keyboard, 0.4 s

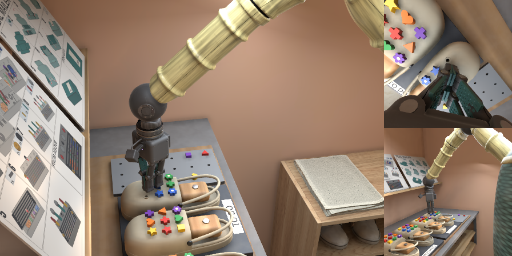R -98 750 958, 0 100 1, -65 -1 76, 0. Camera 870, 0 52 85, 100 0 0

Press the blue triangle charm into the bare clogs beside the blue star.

> d23 r33 w33 q2 z25
